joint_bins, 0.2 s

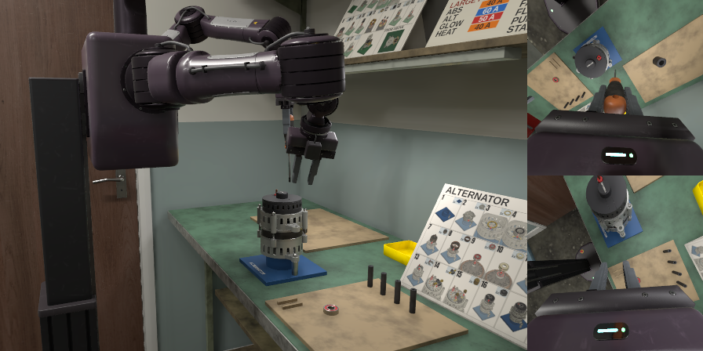R joints 93 60 -85 120 -74 15 85, 423 -133 306, 1 40 -91, 94 -33 -13, 28. L joints 134 24 -122 95 -74 35 118, 513 126 404, 5 1 -100, 60 80 4, 32. Torso joints 888. Base. Camera -87 -1055 494, 40 90 -17, 91 -40 0

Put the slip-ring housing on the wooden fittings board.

148 83 98 122 131 114 186 64 148 146 120 149 132 114 89 54 128 128 128 128
